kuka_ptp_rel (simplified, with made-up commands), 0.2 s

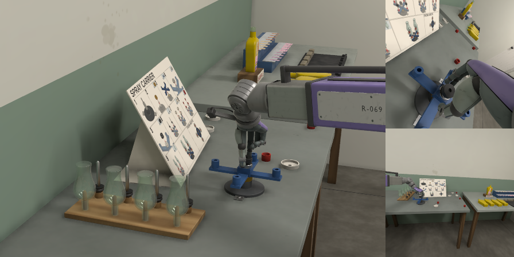R joints 30 79 98 -35 -63 69, 560 -392 93, -1 1 -100, 4 -100 -1, 45, tips 12 11 122, 24 69 123, 7 73 123, -8 32 78, -18 32 70. Torso joints 701. Base. Camera 241 1141 720, 27 -90 -33, -95 -30 2

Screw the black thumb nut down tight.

PTP_REL {A1 1.95, A2 -0.31, A3 -14.7, A4 5.57, A5 7.46, A6 -14.59}
GRIP(47.5)
SET_index({index_x 0.0, index_y -5.6, index_z -1.0})
SET_middle({middle_x 0.0, middle_y -2.8, middle_z 0.0})
